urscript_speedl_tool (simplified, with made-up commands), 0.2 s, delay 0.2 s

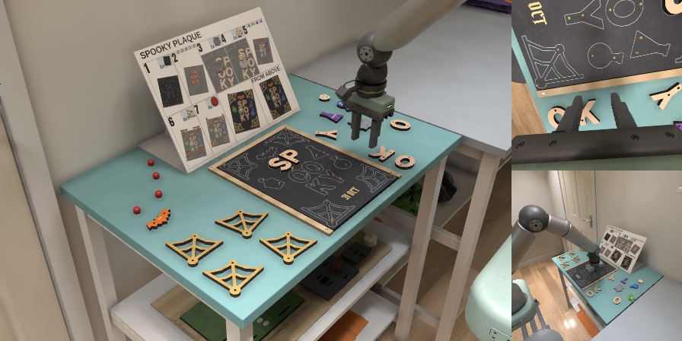R 249 678 1127, 0 100 0, -68 0 73, 41. Base. Camera 1537, -1 56 83, 100 1 0

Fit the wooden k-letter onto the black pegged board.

speedl(in_tool([-0.043, -0.029, 0.028, -0.01, -0.04, -0.07]), a=5)
rq_move(159)
set_base([0.000, 0.000, 0.00])
